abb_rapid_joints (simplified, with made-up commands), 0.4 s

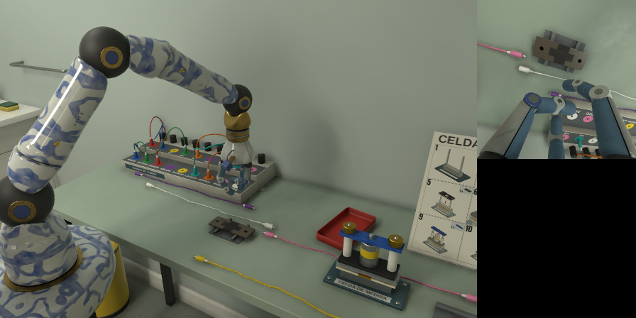R joints 33 32 7 92 -3 58 -102, 501 -223 115, 0 3 -100, 23 97 3, 24, tips 0 22 119, 17 10 146, -17 9 147. Torso joints 537. Base. Camera -261 -752 626, 75 52 -41, 55 -83 -5
MoveAbsJ [33.1,31.9,7.5,91.7,-2.6,57.6,-101.9], v10, fine, tool0;
g_MoveTo 24.2;
Set_thumb [0.0,21.6,119.5];
Set_index [16.8,9.7,146.1];
Set_middle [-16.8,9.4,146.5];
Set_torso [536.9];
Set_base [0.0,0.0,0.0];

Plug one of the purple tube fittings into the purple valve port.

MoveAbsJ [25.1,43.4,7.0,78.9,-10.8,57.0,-102.0], v300, fine, tool0;
g_MoveTo 24.5;
Set_index [16.7,9.7,146.2];
Set_middle [-16.7,9.5,146.3];
